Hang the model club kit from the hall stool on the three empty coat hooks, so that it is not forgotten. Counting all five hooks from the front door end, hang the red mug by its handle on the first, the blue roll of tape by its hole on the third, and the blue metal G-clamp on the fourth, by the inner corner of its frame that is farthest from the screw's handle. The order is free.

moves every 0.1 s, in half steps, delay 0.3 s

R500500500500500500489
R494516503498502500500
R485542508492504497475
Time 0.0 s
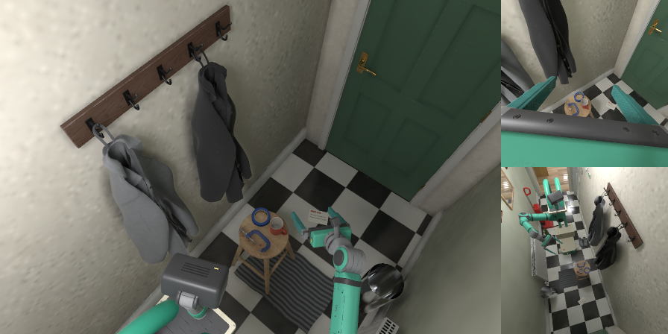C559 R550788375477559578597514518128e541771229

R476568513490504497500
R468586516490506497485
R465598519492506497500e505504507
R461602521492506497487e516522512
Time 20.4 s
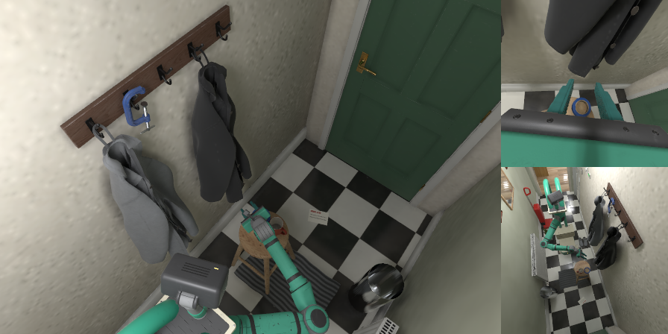C559 R492901429476568570582476551048e549857293

R514614518485530506500
R514614518487530506500e450562525
R511612520489530507500
R511612522489528507500
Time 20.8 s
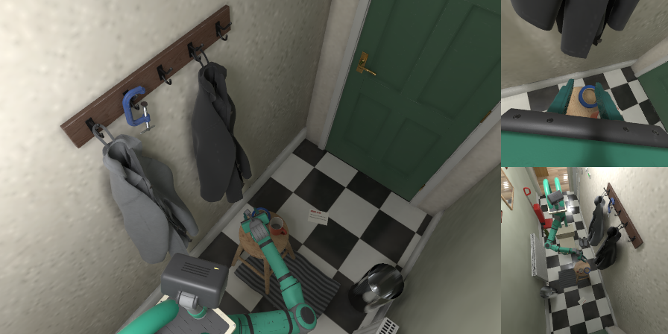C559 R495925433487575565593486534048e539873297

R509606521489526507500
R507598521491524507500
R503582519493520505500
R504562517494516503500
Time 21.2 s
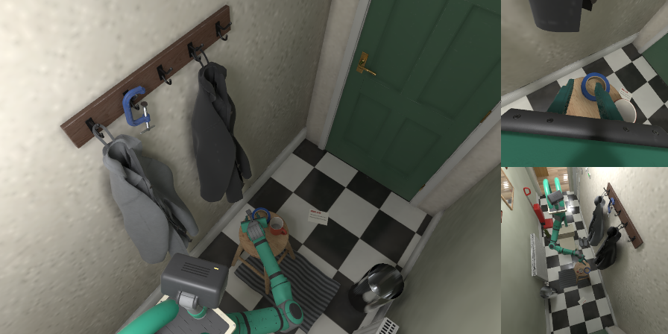C559 R498949437495580560599494515048e528884303

R503534510
hold
hold
hold
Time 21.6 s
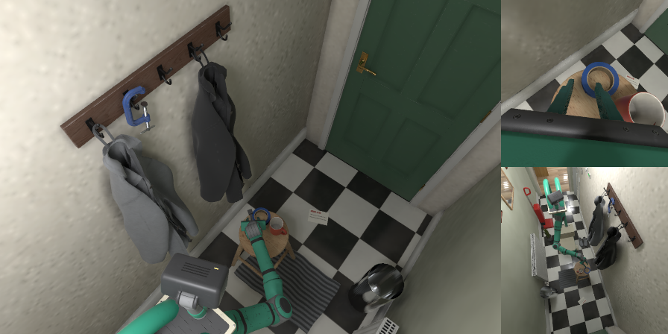C559 R498965441500583556600498502048e521889309

R502516512504500501500
R503534525506500501500
R500542530
R500540530
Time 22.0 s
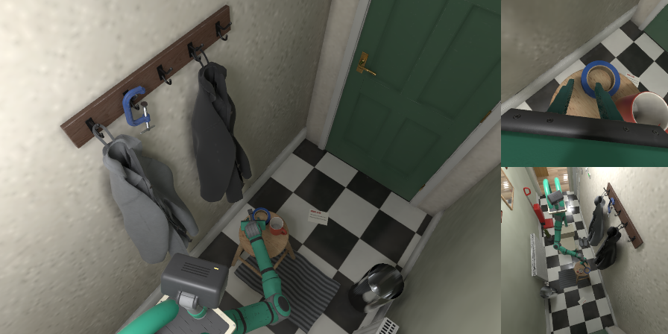C559 R499967442500582557600498502048e520890309

R500534526502502500500
R501530520
R502522516
R500516512
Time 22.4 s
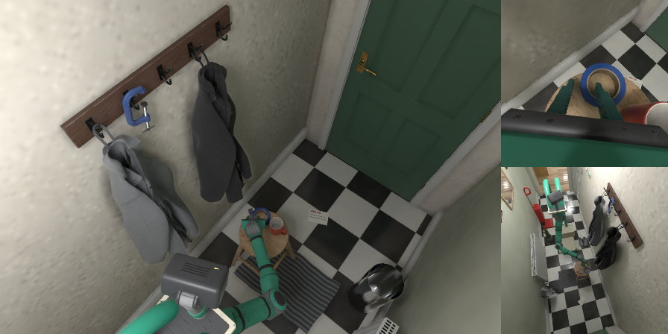C559 R499975448500581558600499502048e516891315

R501508506
Re503494505
hold
hold
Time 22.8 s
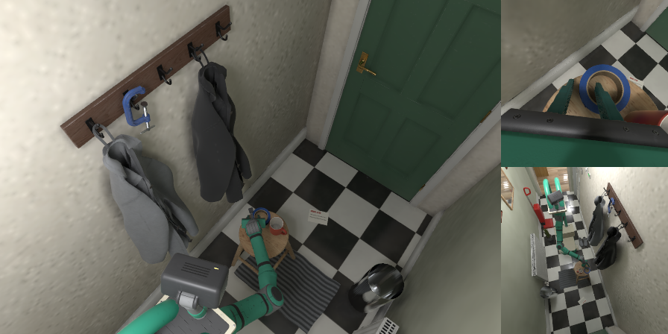C559 R499979451500581558600499501048e514891319

R500500500500500500460
R500500500500500500460
R500500500500500500466
hold
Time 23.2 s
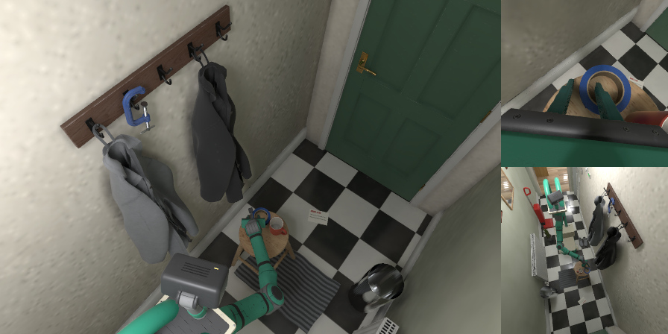C559 R499979451500581558600499501034e515890319

R500498500
R500478500
R502454500
R502430498
R501416496
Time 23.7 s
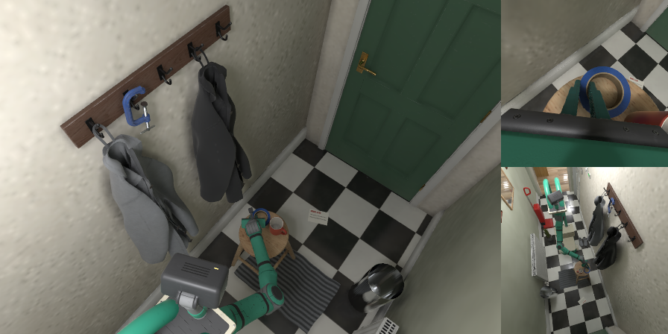C559 R499979451500581558600499501019e515890319

R499406494
R499402494
R499410492
R501426492e531472496
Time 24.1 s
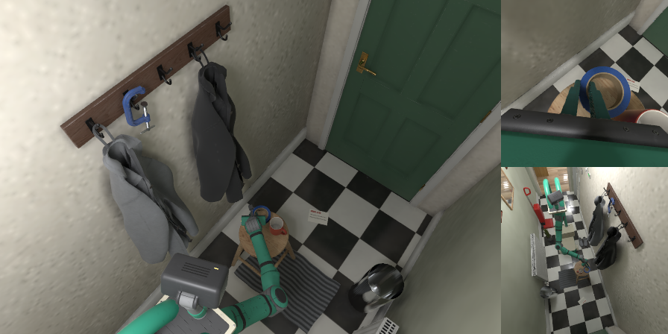C559 R499963450500581559600499501019e521887315

R499456494e520480499
hold
hold
hold
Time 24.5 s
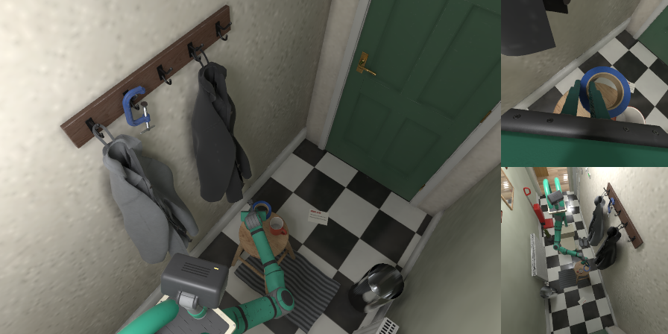C559 R499946448500581559600499501019e526882314

R500472500502498500500
R498442500504496501500
R498416498506496501500
R495402495506494501500
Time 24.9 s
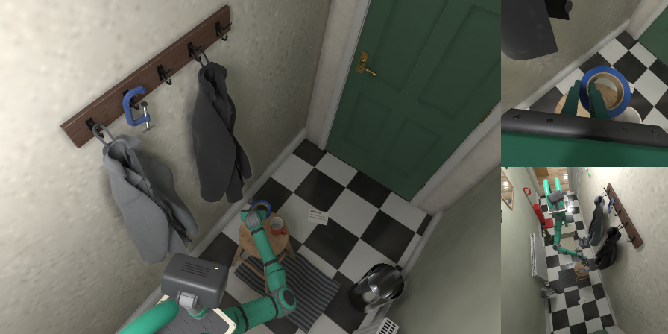C559 R499945448500581558600499501019e527881314

R493390491508494501500
R491388489508494501500
R489386488508492501500
R488384486510492501500
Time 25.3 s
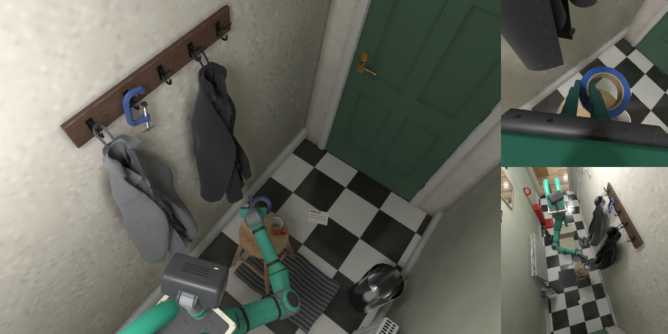C559 R498927447497578562600499505019e533876312

R488384484510492501500
R488386484510492501500e531456494
R486386486510492501500e531454496
R486384484512492504500e527456496
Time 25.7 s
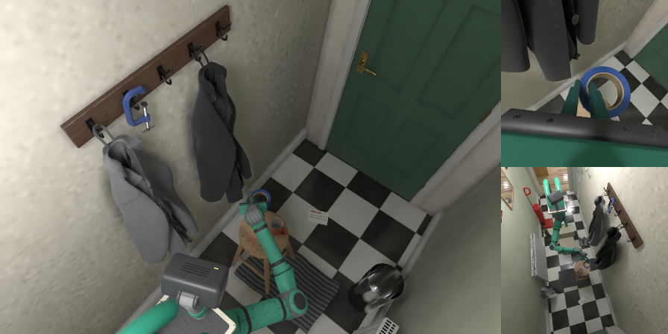C559 R496902444494574567600500510019e539869310

R486386484512492504500
R486384486512490502500
R484384488512490502500
R484384488514490504500
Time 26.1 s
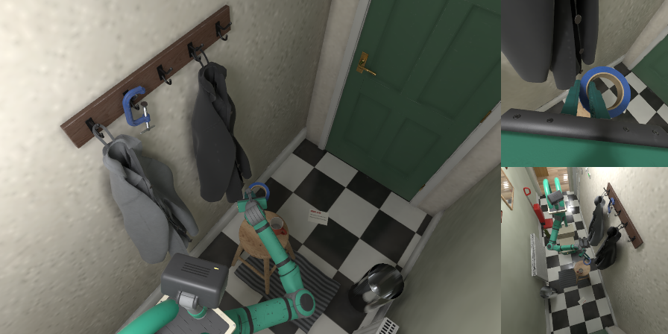C559 R493878441489569572599500515019e545859309

R486384488514488504500
R485384490514488504500
R483382492515488506500
R481382491517488506500
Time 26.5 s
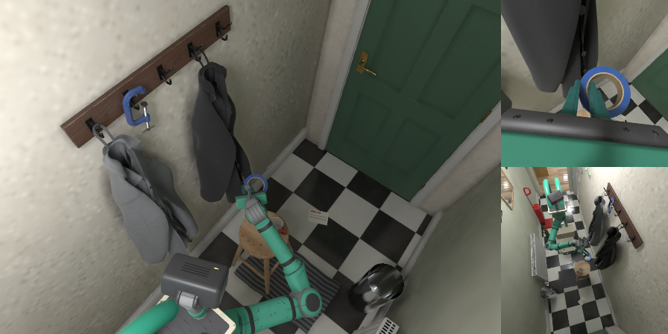C559 R489853438482562577597500522019e549850309

R481382491517488506500
R481382493515488506500
R479382493517486506500
R476382495517486506500
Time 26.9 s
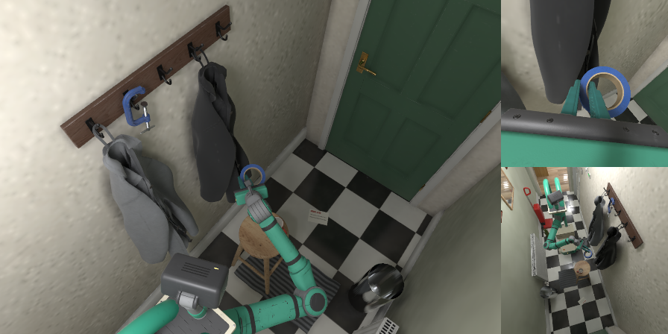C559 R486828435473552581595501531019e552841311

R475382494517486506500
R475384494517486508500
R473384494519486509500
R468382496519486509500
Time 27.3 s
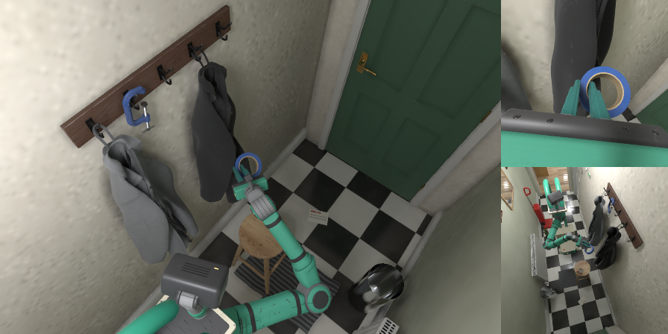C559 R481803434463541583592501540019e554831314

R468382496519488511500
R466384495519486511500
R464386495519486511500
R460386495517486510500
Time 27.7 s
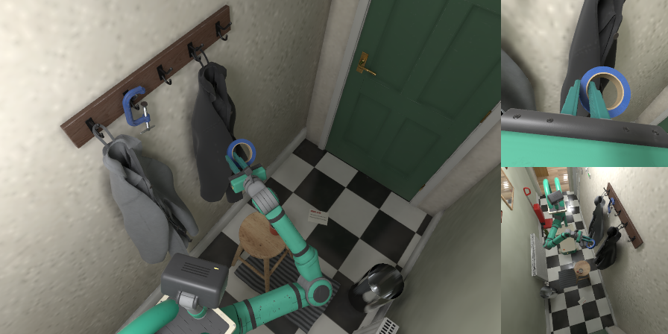C559 R475778433452528583587501549019e553823320

R458386494516486512500
R458386494516486512500
R456386496518486513500
R454386498516488512500e471464552
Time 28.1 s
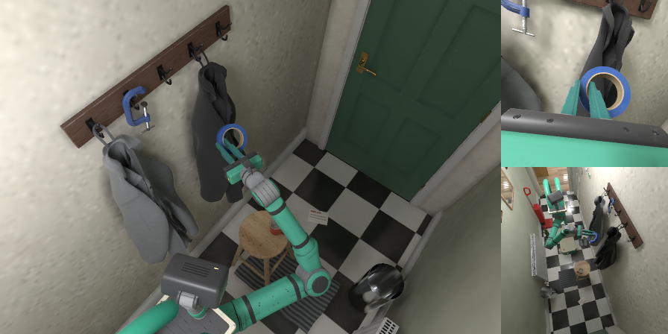C559 R467754432442515580581501558019e550815328

R454388500516488512500
R453388502516488512500
R451390505516486514500
R448392509514486514500
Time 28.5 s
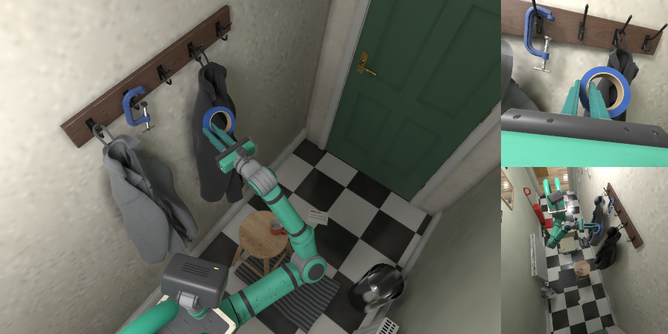C559 R457729431434501575575501566019e545806338

R450398513514488514500
R453408516512490514500
R461426519511492512500e453474548
R470442516509494509500
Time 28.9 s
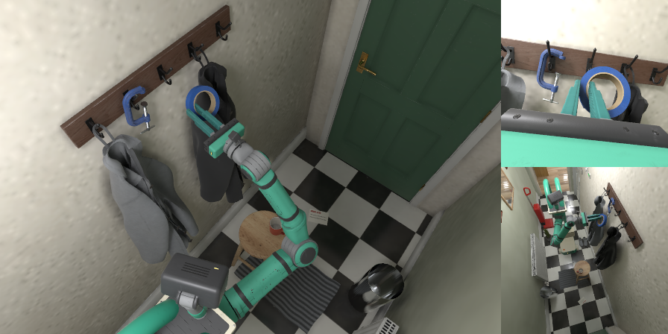C559 R447706432427487567568501574019e535796349

R482468512
hold
hold
hold
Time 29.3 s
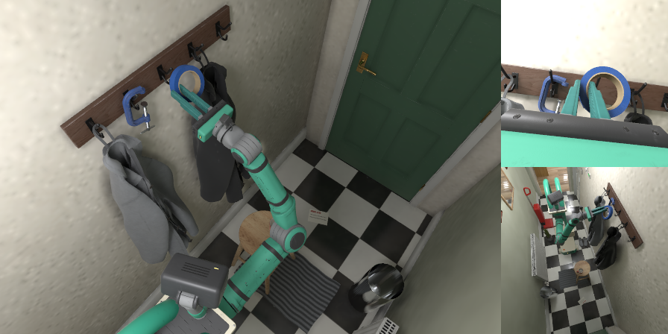C559 R439692435424477561563500578019e527791357

R486498512504498503500
R471498522505496507500
R464502529505496507500
R468502526505498507500
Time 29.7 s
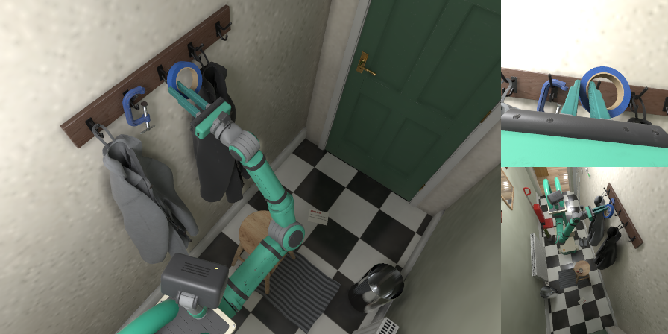C559 R439691436425476562563500577019e527791358

R470506524
R475510521
R477512519
R479514517
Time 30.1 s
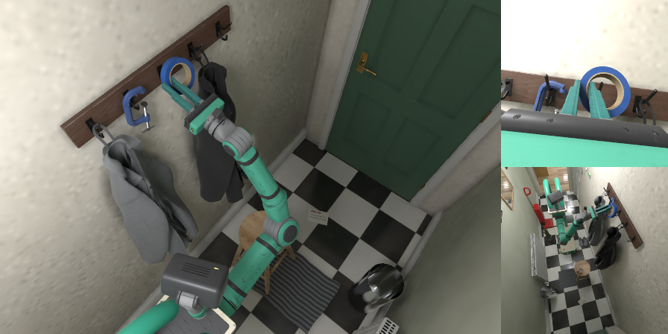C559 R431692442425471559561500579019e522794363

R484520514
R488524511
R488526511
R487526508
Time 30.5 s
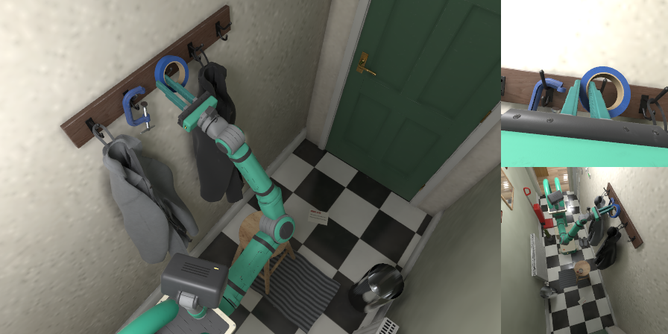C559 R427694445425471559561501579019e519796365

R484524512e490520511
R486520512
R491518507
R502516500
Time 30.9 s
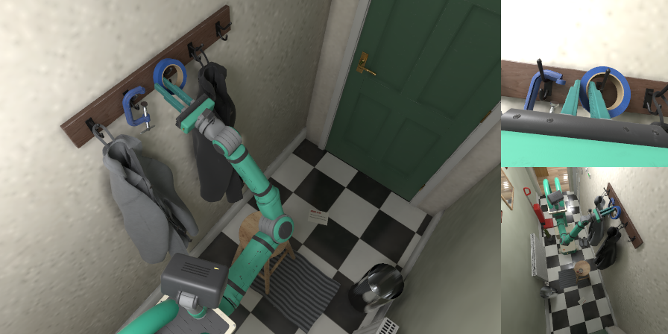C559 R424700448425471559562500579019e519800366

R502510498
hold
R500500500
hold
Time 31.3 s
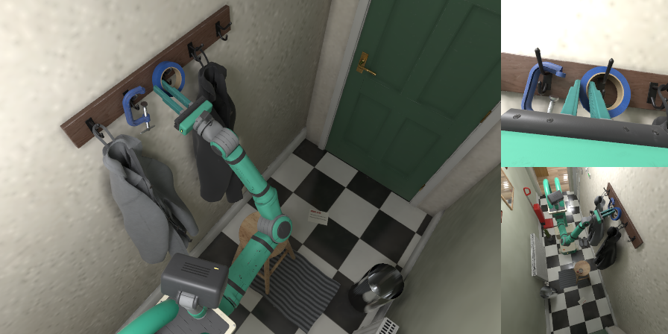C559 R423704449425471559562501579019e519802367

hold
hold
R500500500500500500522
hold
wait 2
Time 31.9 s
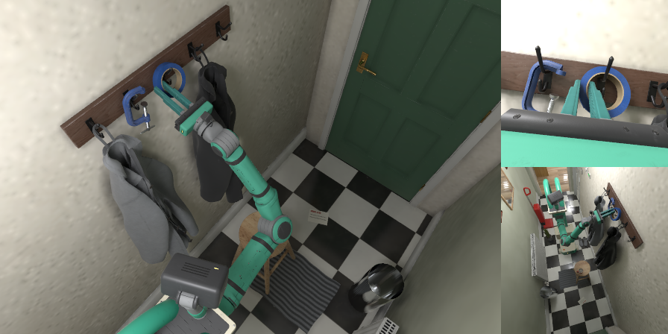C559 R423704449425471559561500579019e518803367

R507502495
R518506486
R534512474
R541516465
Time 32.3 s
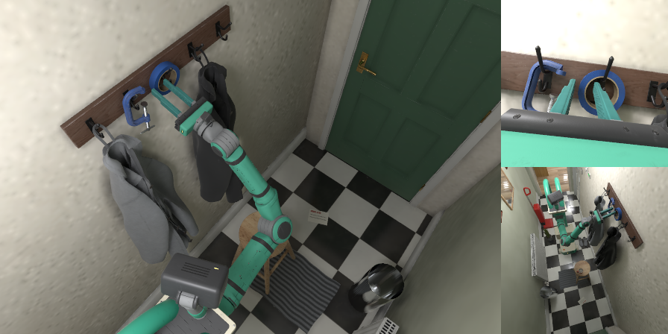C559 R423704449425471559561500579041e519803366

R552518461
R554520457
R557518455
R552516459
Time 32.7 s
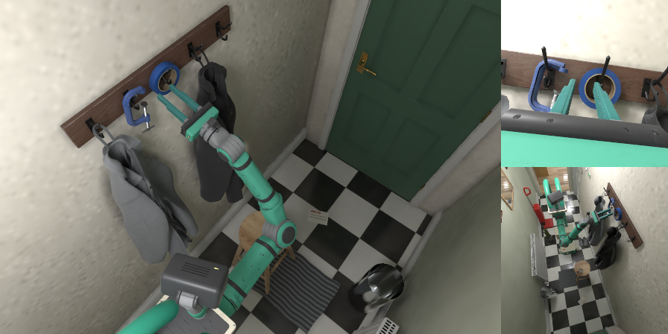C559 R430707443425471559562501579041e526808361

R536512471e517524480
R516506486
hold
hold
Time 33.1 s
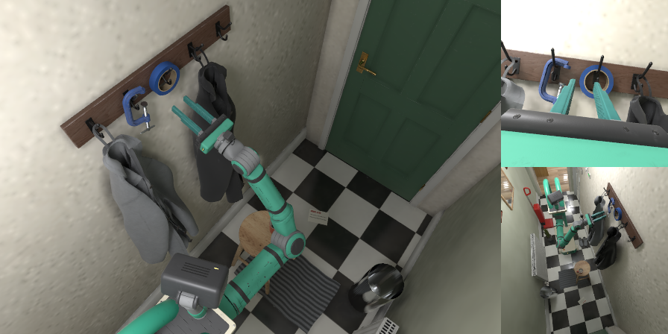C559 R442711434425470559562501579041e532814354

hold
R513522492492504497503
R527548483482508496508
R538570477476510495500
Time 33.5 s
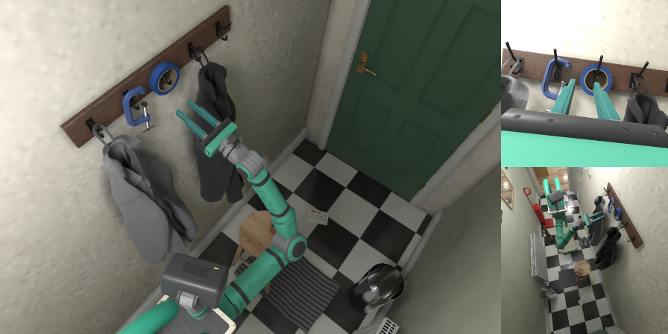C559 R443711433425471559561500579041e532814354

R537588479473512494509
R541600479471516494500e546522432
R537606483471518494509
R534610487473518494500
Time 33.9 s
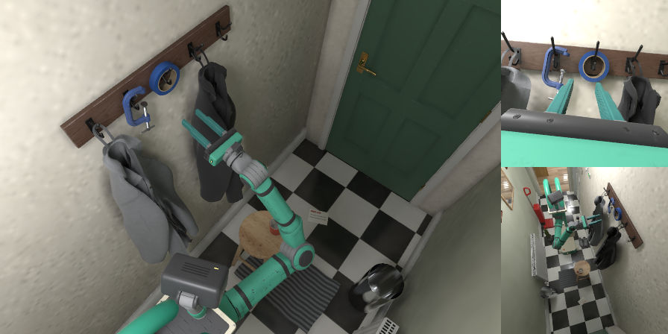C559 R449725429429483568567510573058e541816343

R536612489472520496509
R535612493472520496500
R535612495472522496508
R535612497472522498500
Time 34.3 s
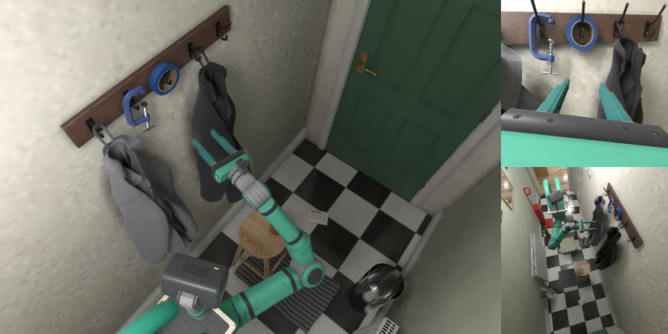C559 R457748426439499579577522560076e549822329

R537612497474524498507
R538612499476526499500
R538612501476526499506
R540610503476526499500
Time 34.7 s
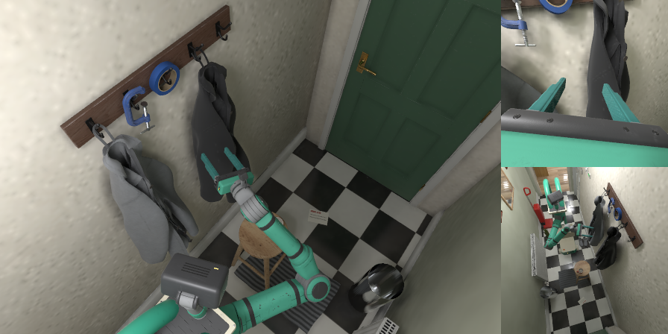C559 R465772425453516587586531541091e553828319

R544610504476528499504
R544610504476530499500
R546610504478532499503
R546606504478532499500
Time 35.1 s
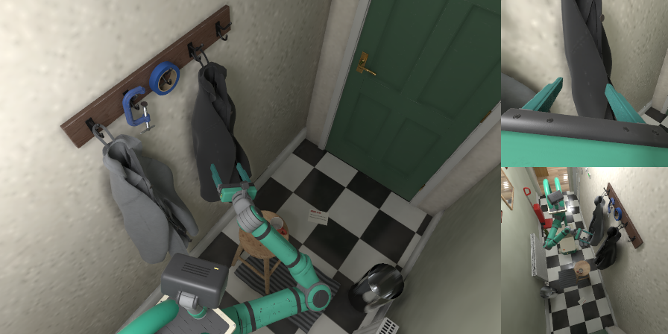C559 R473796426470530590592536518101e553834313

R546606506480534499500
R545606508480534499500
R545604508480534499503
R547604509480534499500e488522513
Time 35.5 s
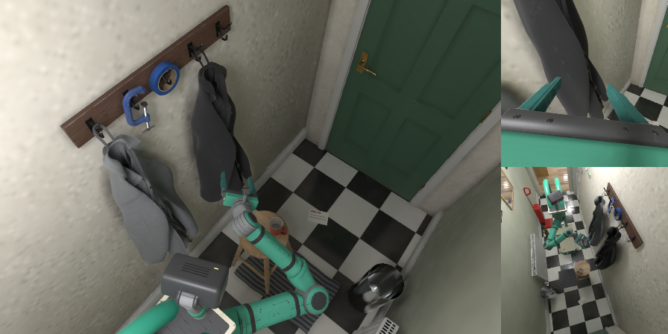C559 R483819427491544589593536491104e552841312

R546604506482534501500
R546604506482534501500
R541604508482534500500
R541604508482534500500
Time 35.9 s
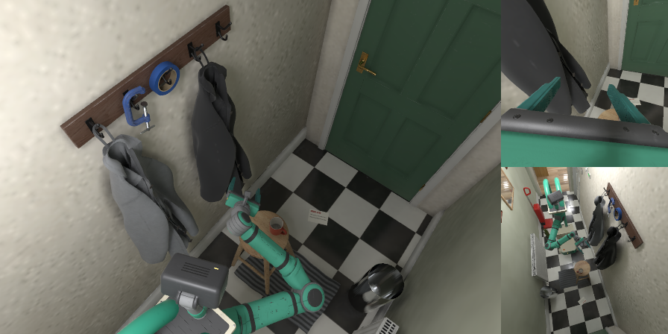C559 R493841428512556582587534464107e549848314

R539606507484534502500e487508522
R537606507484534502500e505468525
R536606505484534502500e511442534
R534608505484534502500e506438541
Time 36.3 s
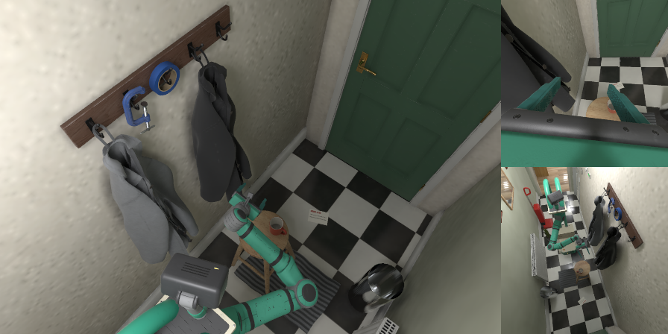C559 R502864430530565569575529440107e545854318

R530608504484534502500e499440550
R528608504483532504500e490444555
R526606504485532504500e480472554
R524608501485532506500e471508547
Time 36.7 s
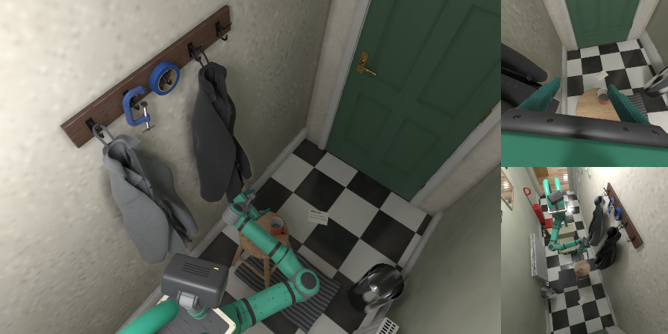C559 R509887431545573552557522420107e546842326

R520610501485532506500e467514548
R520608503487530506500e464524543
R520606503487530506500e459542535
R518610500489528507500e456556528
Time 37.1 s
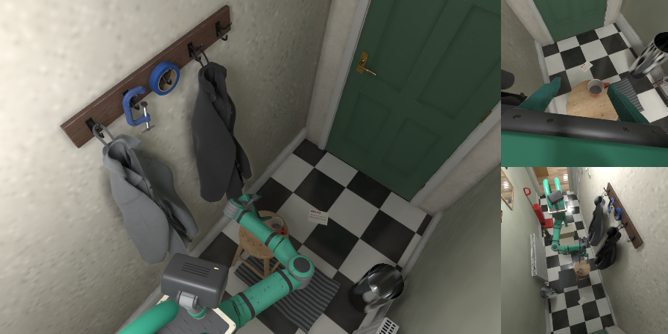C559 R515910432553579532535514407107e540840337

R516608500489528507500
R518602499491526507500
R516594498493524507500
R514580498495518507500
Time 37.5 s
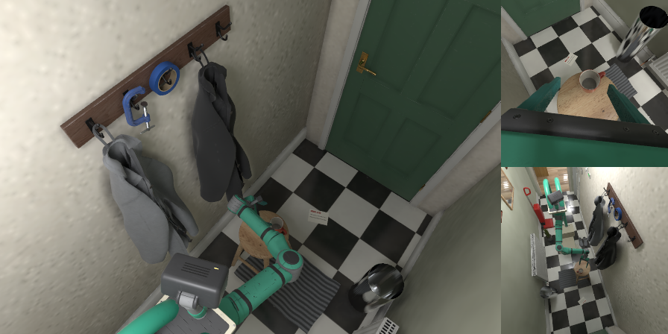C559 R519933432554583513513506401107e531850344

R510560497495514505500
R508532499
hold
hold
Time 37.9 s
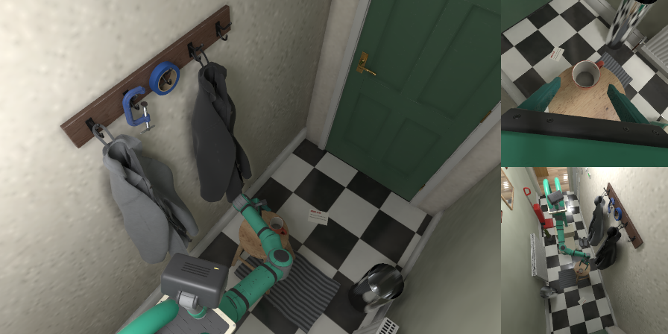C559 R522951432551586500498501400107e523858348

hold
hold
hold
R500498502
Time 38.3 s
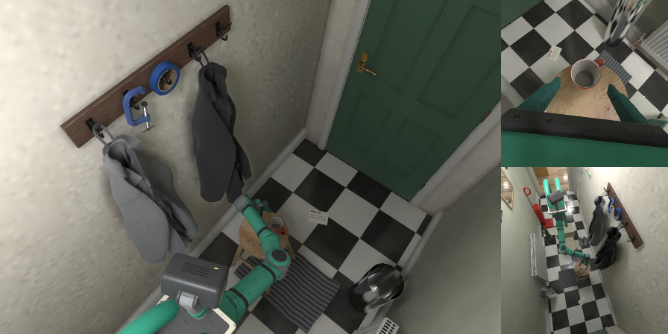C559 R522952432551586500498501400107e522859348

hold
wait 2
R514524500498504498500
R526548500498506498500
R533560498
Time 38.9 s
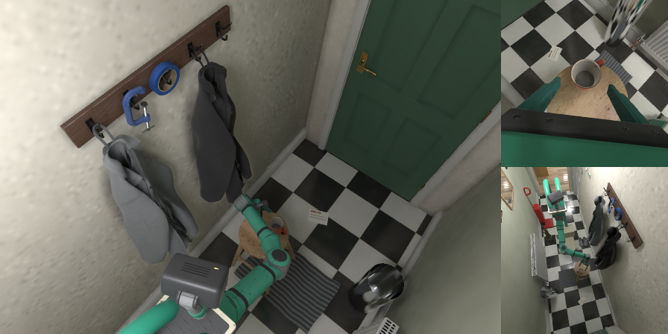C559 R522952432551586500498501400107e522859348

R535558499500502498500
R531552498
R526542500
R520532499
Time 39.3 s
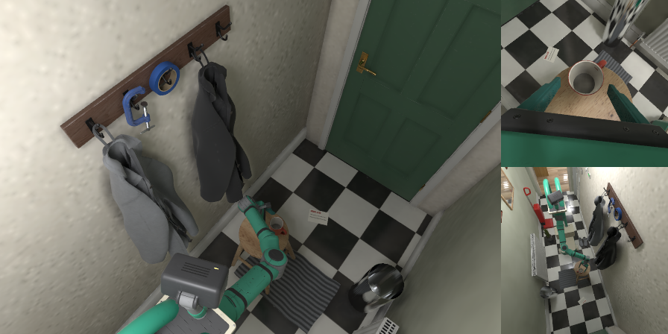C559 R529963432552585497494500400107e518863349

R514522500
R508512499
hold
hold
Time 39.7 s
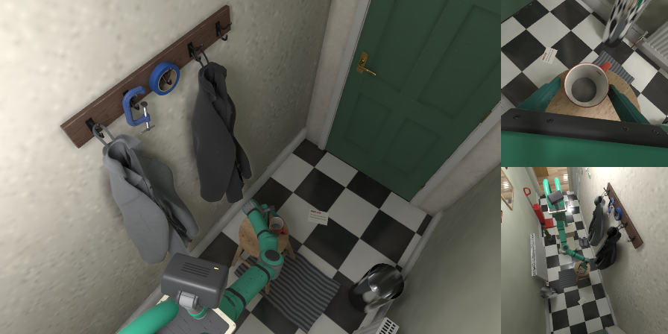C559 R533970432552585497494500400107e515866349

hold
R500500500500500500460
R500500500500500500460
R500500500500500500460
R500500502500500500460
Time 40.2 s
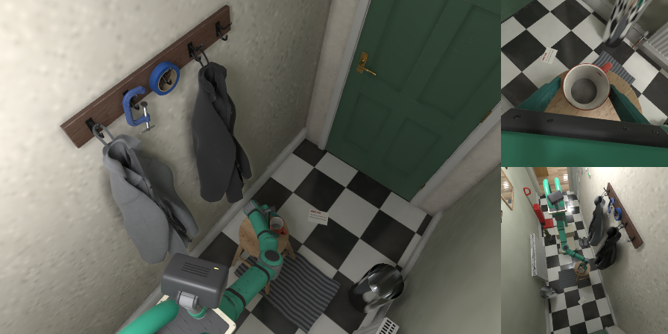C559 R534971432552585498494501400107e515866349

R500500500500500500490
R500500500500500500490
R500488500500500500490
R500466500
